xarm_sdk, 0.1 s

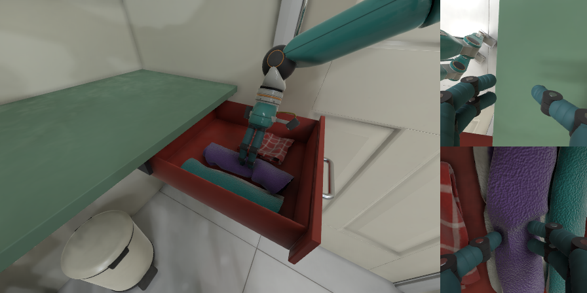R 397 -244 765, -23 37 -90, -48 76 44, 29, tips 0 -23 144, 12 24 146, -12 24 146. L 285 304 967, -6 -5 -100, 81 58 -8, 40, tips 0 29 145, 12 -28 146, -12 -28 147. Base. Head -28 40. Camera 183 -40 1048, 68 -36 -64, -47 -88 0
right.set_servo_cartesian([397.1, -244.0, 764.8, 153.9, 0.1, -147.7])
right.set_gripper_position(197)
right.move_thumb(0.0, -22.6, 144.5)
right.move_index(11.5, 23.8, 146.3)
right.move_middle(-11.5, 23.6, 146.1)
left.set_servo_cartesian([285.0, 304.0, 967.0, -175.4, 0.5, 125.8])
left.set_gripper_position(268)
left.move_thumb(0.0, 29.3, 145.4)
left.move_index(11.5, -27.7, 146.4)
left.move_middle(-11.5, -27.6, 146.6)
base.move(0.0, 0.0, 0.0)
head.move(-28.0, 40.0)

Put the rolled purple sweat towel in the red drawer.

right.set_servo_cartesian([396.2, -243.6, 762.8, 154.0, 0.1, -147.6])
right.set_gripper_position(194)
right.move_thumb(0.0, -23.5, 145.3)
right.move_index(11.5, 22.6, 146.2)
right.move_middle(-11.5, 23.2, 146.1)
left.set_servo_cartesian([285.1, 303.9, 967.1, -175.4, 0.5, 125.8])
left.set_gripper_position(272)
left.move_index(11.5, -28.4, 146.5)
left.move_middle(-11.5, -27.4, 146.6)
